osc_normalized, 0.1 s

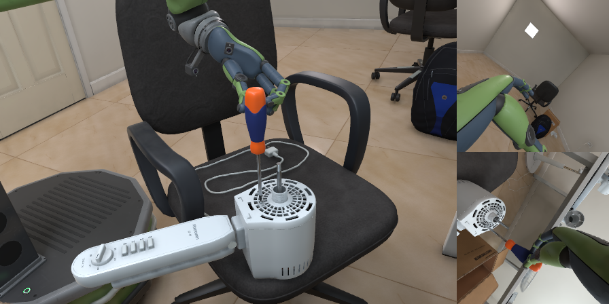R 10 -721 771, -88 -43 -19, 47 -84 -27, 21, tips 26 49 144, 23 88 145, 6 83 146. L 533 -87 1014, 38 -88 -27, -92 -36 -12, 118, tips 15 27 141, 23 -110 144, 6 -110 144. Camera -432 -980 987, 72 47 -52, 50 -86 -10

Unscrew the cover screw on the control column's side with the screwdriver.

[0.005, 0.004, -0.010, -0.003, 0.001, 0.014, 0.90, 0.000, 0.000, 0.000, 0.000, 0.000, 0.000, 0.000, 0.000, 0.000, 0.000, 0.000, 0.000, 0.000, 0.000, 0.000, -1.00, 0.000, 0.000, 0.000, 0.000, 0.000, 0.000, 0.000, 0.000, 0.000]
